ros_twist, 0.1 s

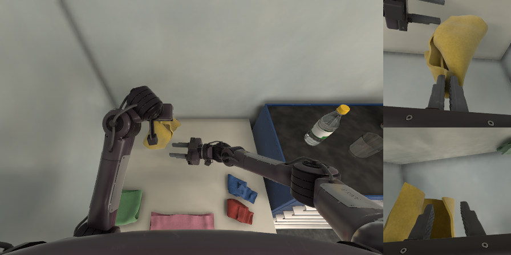R 509 79 935, 17 97 -20, -99 17 1, 40. L 530 114 1136, 48 0 -88, 1 100 0, 7. Base. Head 0 54. Camera 129 0 1642, 58 0 -82, 0 -100 0

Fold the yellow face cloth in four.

right_twist: {linear: {x: 0.010, y: 0.071, z: -0.001}, angular: {x: 0.00, y: 0.00, z: 0.00}}
right_gripper: {position: 0.040}
left_twist: {linear: {x: 0.000, y: 0.000, z: 0.000}, angular: {x: 0.00, y: 0.00, z: 0.00}}
left_gripper: {position: 0.007}
cmd_vel: {linear: {x: 0.000, y: 0.000}, angular: {z: 0.00}}
head: {pan: 0.00, tilt: 0.00}
